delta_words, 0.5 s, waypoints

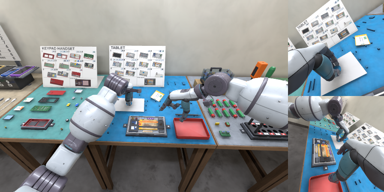R 146 472 477, -15 99 -2, -81 -11 57, 60, tips 22 8 153, 22 121 155, 8 54 93. L -91 515 631, 2 99 11, -3 11 -99, 14, tips 22 -39 152, 30 -73 153, 5 -75 155. Base. Camera 555, 0 60 80, 100 0 0

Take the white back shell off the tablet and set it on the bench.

R right 1 near 1 tipaway 1 close 6t500506496i500503499m500500500 L away 1 open 35t499516501i499478501m500481500 B500500500
